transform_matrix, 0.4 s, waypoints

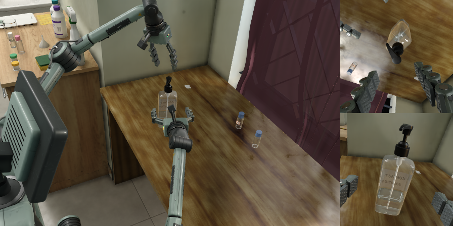R 654 271 158, 33 92 -21, 94 -33 0, 116. L 664 357 320, 30 7 -95, -58 81 -12, 62. Camera 184 -578 917, 38 68 -62, 89 -44 5
right matrix: 0.068 0.943 0.326 0.654 0.196 -0.333 0.922 0.271 0.978 0.002 -0.207 0.158; gripper: 0.116
left matrix: -0.759 -0.579 0.298 0.664 -0.587 0.807 0.072 0.357 -0.282 -0.121 -0.952 0.320; gripper: 0.062

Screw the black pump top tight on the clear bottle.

done
